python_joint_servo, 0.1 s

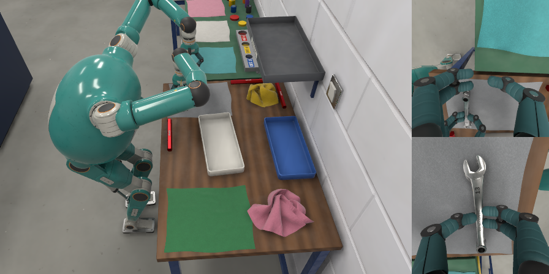R joints 128 24 -80 104 99 -84 -72, 349 108 17, 0 0 -100, -100 3 0, 7, tips 0 -14 130, 12 10 131, -12 10 130. L joints 147 97 -111 130 -72 81 56, 391 281 68, 0 1 -100, 100 -2 0, 22, tips 0 20 130, 12 -19 131, -12 -19 131. Torso joints 368. Base. Camera 374 -1099 1045, 4 67 -74, 100 -8 -1
right.servo_j([2.235, 0.424, -1.394, 1.814, 1.732, -1.465, -1.249])
right.gripper.move(0.007)
right.move_thumb(0.000, -0.014, 0.130)
right.move_index(0.012, 0.010, 0.131)
right.move_middle(-0.012, 0.010, 0.130)
left.servo_j([2.572, 1.699, -1.934, 2.271, -1.257, 1.419, 0.974])
left.gripper.move(0.022)
left.move_thumb(0.000, 0.020, 0.130)
left.move_index(0.012, -0.019, 0.131)
left.move_middle(-0.012, -0.019, 0.131)
torso.move(0.368)
base.move(0.000, 0.000, 0.000)

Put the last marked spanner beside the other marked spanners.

right.servo_j([2.235, 0.423, -1.395, 1.813, 1.733, -1.466, -1.249])
right.gripper.move(0.000)
right.move_thumb(0.000, -0.010, 0.128)
right.move_index(0.012, 0.008, 0.130)
right.move_middle(-0.012, 0.008, 0.130)
